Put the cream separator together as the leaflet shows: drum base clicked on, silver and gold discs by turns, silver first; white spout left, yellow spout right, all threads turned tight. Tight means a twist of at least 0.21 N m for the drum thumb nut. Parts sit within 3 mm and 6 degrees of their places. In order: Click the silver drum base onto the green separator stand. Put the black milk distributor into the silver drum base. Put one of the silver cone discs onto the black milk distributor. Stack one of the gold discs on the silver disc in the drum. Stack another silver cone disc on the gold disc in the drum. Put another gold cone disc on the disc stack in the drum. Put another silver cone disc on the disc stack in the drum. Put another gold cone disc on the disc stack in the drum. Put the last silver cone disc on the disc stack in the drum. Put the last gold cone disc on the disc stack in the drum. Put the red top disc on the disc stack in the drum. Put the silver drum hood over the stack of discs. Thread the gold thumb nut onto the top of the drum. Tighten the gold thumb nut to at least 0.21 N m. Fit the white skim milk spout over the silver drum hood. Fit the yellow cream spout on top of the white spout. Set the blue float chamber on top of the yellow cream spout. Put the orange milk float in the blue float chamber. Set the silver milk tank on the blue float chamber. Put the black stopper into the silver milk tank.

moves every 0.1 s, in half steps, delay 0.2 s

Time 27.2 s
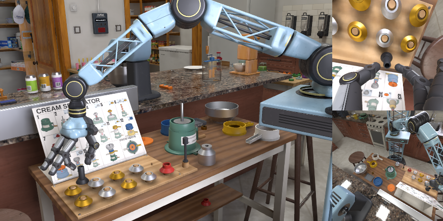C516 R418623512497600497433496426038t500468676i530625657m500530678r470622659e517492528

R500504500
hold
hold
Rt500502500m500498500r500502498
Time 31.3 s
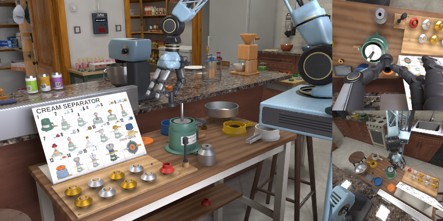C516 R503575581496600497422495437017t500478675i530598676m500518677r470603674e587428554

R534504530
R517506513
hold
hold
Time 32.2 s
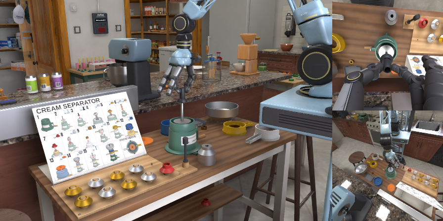C516 R516573591496600497421495439017t500478675i530598676m500518677r470603674e594425555

R500516500499500504500
R500522500
R500528500
R500546500
R500562500e463522522
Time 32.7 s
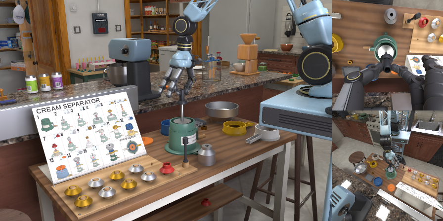C516 R515576591494600497421494439017t500478675i530598676m500518677r470603674e593426557

R500570500
R500568500
R500554500
R501536502
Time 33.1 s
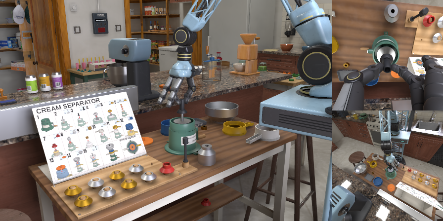C516 R515588591495600497421494439017t500478675i530598676m500518677r470603674e586430561

R502518499
hold
hold
Rt500508498m500488496r500504497
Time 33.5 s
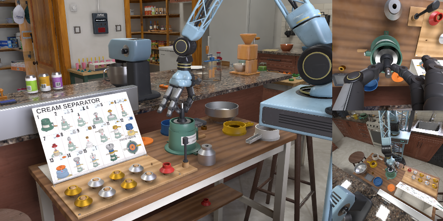C516 R515597591495600497421494439017t500478675i530598676m500518677r470603674e582434565

Rt500503499m500496499r500502499
Rt500499500m500501500r500501500
hold
Rt500499500
Rt500499500m500500499r500499500
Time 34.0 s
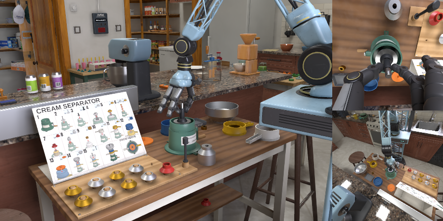C516 R515596591494600497421494439019t500478675i530598676m500520678r470603674e582434565

Rt500496500i500505497m500504500r500504498
Rt500492500i500512493m500509500r500510493
Rt500489500i500515491m500512500r500515490
Rt500488500i500515490m500512500r500512491
Rt500488500i500513491m500511500r500512491
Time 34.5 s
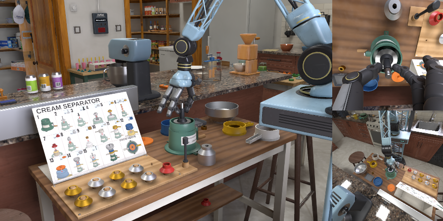C516 R515597591494600497421494439027t500474675i530602673m500524678r470606671e582434565

Rt500488500i500511491m500511500r500506495
Rt500487500i500508493m500512500r500509492
Rt500490500m500510500r500505496
Rr500504496
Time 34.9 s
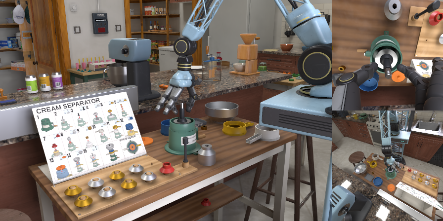C516 R515597591494600497421494439051t500462676i530618663m500536678r470617664e582434565

Ri500502499
Rr500502498
hold
R500496500
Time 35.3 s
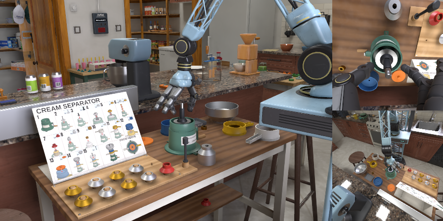C516 R515597591494600497421494439072t500451676i530624657m500547678r470623658e582434565

R500480500
R500458500
R496432495500502500500
R490422484500506500500
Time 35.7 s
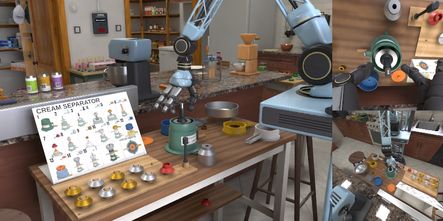C516 R515595591494600497421494439073t500451676i530625657m500547678r470625657e583433564

R470442458499516498500
R450476433499526498500
R439516424499530498500
R442542427499528498500
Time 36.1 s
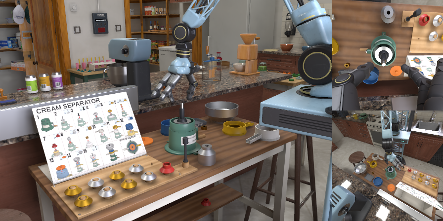C516 R513581587494600497418494444073t500451676i530625657m500547678r470625657e588427556

R444554429499528498500
R446556428500528500500
R446554426500526500500
R446554428500526500500
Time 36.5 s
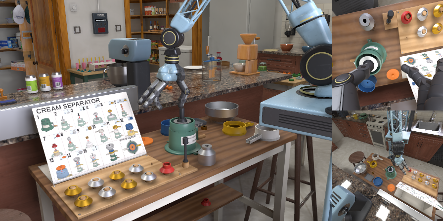C516 R500588572496600498407495463073t500451676i530625657m500547678r470625657e576431551

R447554430500528500500
R446554428500528500500
R446554428500526500500
R444554429501526502500
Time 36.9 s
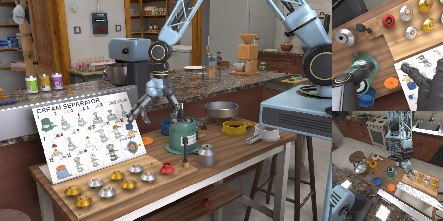C516 R490598559496600499402496480073t500451676i530625657m500547678r470625657e561438543

R446554428501528502500
R448554427500528500500
R448552432498526501500
R452550439498522501500
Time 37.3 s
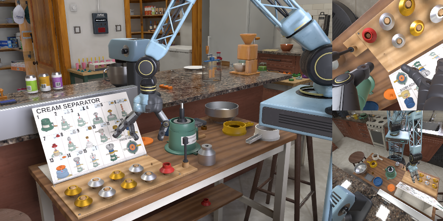C516 R477611542497600501400497503073t500451676i530625657m500547678r470625657e547448532

R467540455500516500500
R482532473501510502500
R492518490
hold
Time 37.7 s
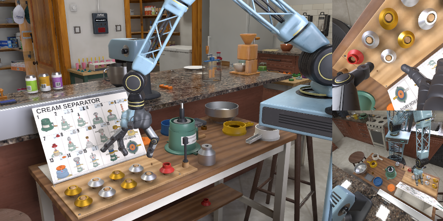C516 R468622529498600501402498520073t500451676i530625657m500547678r470625657e536458523

hold
hold
hold
R500514500
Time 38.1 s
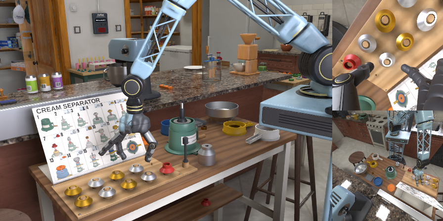C516 R467624528497600501402497522073t500451676i530625657m500547678r470625657e535460522

R501530502
R501542502
R501542502
R500536500500500500500
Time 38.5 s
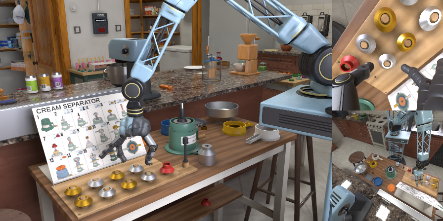C516 R467628528497600501402497522073t500451676i530625657m500547678r470625657e533462522

R500528500
R502516499
hold
hold
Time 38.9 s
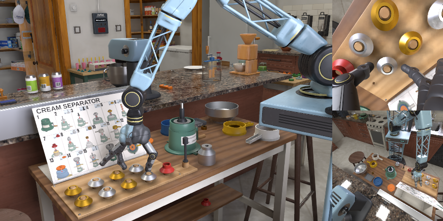C516 R467635528497600501402497522073t500451676i530625657m500547678r470625657e529467522

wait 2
Rt500504500m500497500
Rt500507500m500493500
Rt500510500m500490500
Rt500502500m500498500
Rt500503500i500496503m500497500r500495504
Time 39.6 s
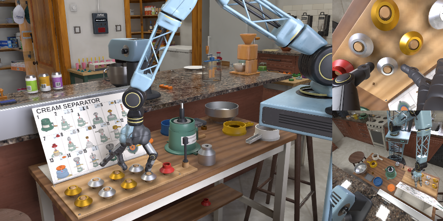C516 R467635528497600501402497522069t500453676i530625657m500545678r470625657e529467522

Ri500500499r500501500
Rt500505500i500501499m500496500r500501499
Rt500501500m500499500
Rt500502500i500498502m500496500r500498502
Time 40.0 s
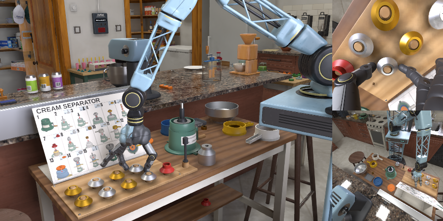C516 R467635528497600501402497522058t500458676i530623658m500539678r470623658e529467522

Rt500502500i500494505r500494505
R500490500i500493506r500493506
R500472500t500503500i500494505r500492506
R504456505i500494505m500497500e521470494
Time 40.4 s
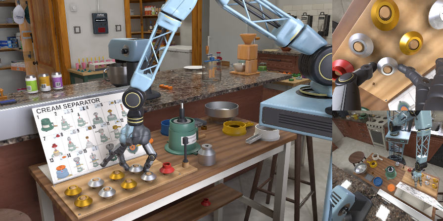C516 R467635528497600501402497522055t500459676i530622659m500538678r470622659e529467522

R511446513m500496499r500496503
R524442532i500497502
R539442554
R550442567
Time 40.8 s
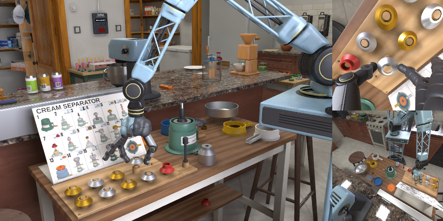C516 R468626529497600501402497521054t500460676i530615665m500538678r470614665e533461522

R553444570
R553444570
R553444570
R553444570
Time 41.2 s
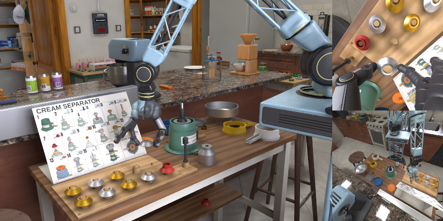C516 R478614543496600501402496521054t500460676i530614666m500537678r470614666e544450530

R553444570
R553444570
R553444570
R553444570
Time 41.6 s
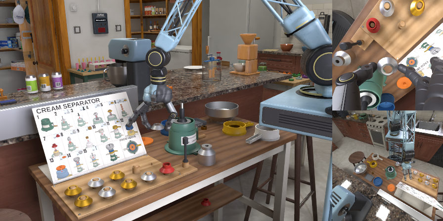C516 R488604556496600501402496521054t500460676i530614666m500537678r470614666e556441537

R553444570
R553446570
R553448570
R554458572
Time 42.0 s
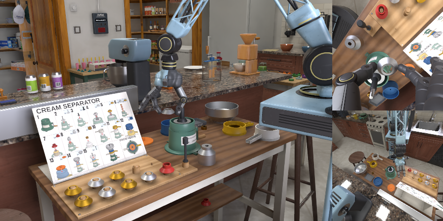C516 R501590573496600500402496521054t500460676i530614666m500537678r470614666e570433543

R556472573
R548492561
R529512539
R512518517
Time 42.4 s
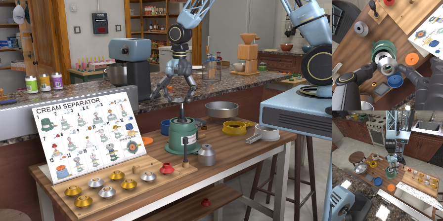C516 R511583586497600500402497521054t500460676i530614666m500537678r470614666e581428547

R502512506
hold
hold
hold
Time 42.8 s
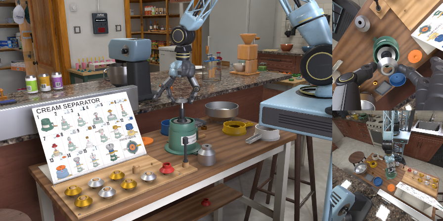C516 R515585592497600500402497522054t500460676i530614666m500537678r470614666e581429550

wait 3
R503510501498500501500
R504524501
R504540501497500499500
R503548501498500501500
R501544502
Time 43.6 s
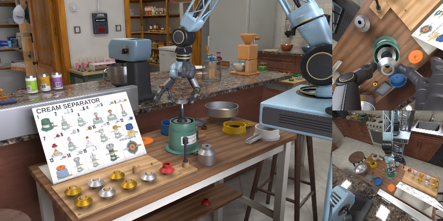C516 R515587592497600500402497522054t500460676i530614666m500537678r470614666e580429551

R500536500
R499534498
R499538498
R500540500e472520510
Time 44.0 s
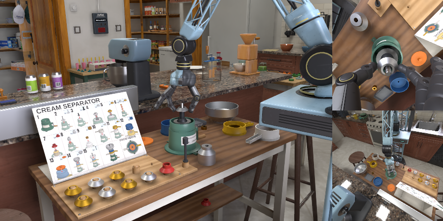C516 R516596592497600499402497522054t500460676i530614666m500537678r470614666e575433556

R502538499
R502522499
R503508501
hold
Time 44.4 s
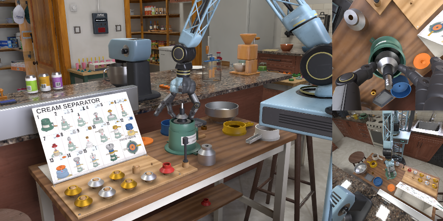C516 R515605591497600498402497522054t500460676i530614666m500537678r470614666e570438558

hold
Ri500499501m500497500r500499500
Rt500501500i500499500m500499500r500499500
Rt500499500i500500499m500501500r500501500
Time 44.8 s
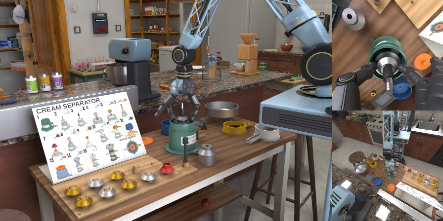C516 R516606592497600499402497522054t500460676i530614666m500537678r470614666e569438559

Ri500501500r500501500
Rt500498500m500501500
Rm500501500
Rt500496500m500503500
Rt500492500i500503497m500507500r500504497
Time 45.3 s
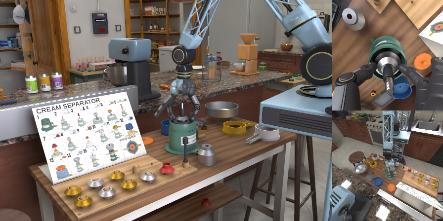C516 R516606592497600499402497522056t500459676i530615665m500539678r470614666e569438559

Rt500489500i500506495m500508500r500507494
Rt500492500i500508493r500509493
Rt500492500i500507494r500507494
Rt500492500i500505496r500505496
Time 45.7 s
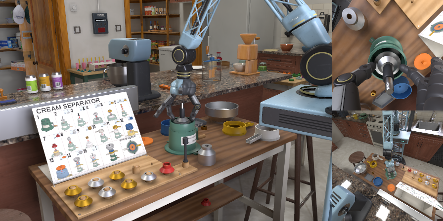C516 R515606592497600499402497522065t500455676i530616664m500544678r470616664e569438559

Rt500491500
Rt500491500r500503497
Rt500490500r500502498
Rt500490500
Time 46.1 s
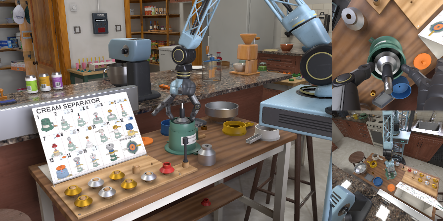C516 R515606592496600499402497522070t500454676i530624657m500547678r470623659e569438559

R504498499t500489500i500500499r500503497
R504480499
R499466492t500489500i500501499
R475476466t500496500
R449498440t500504500i500503497
R434514424t500506500i500504496
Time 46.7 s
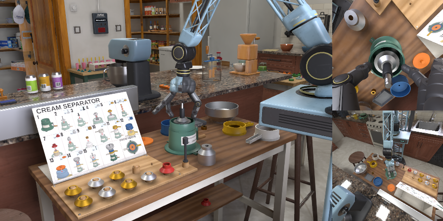C516 R515603592496600499402497522077t500446675i530621660m500547678r470623659e571436557

R433518420
R434522422t500504500i500503497
R434526422500500500500
R431526421
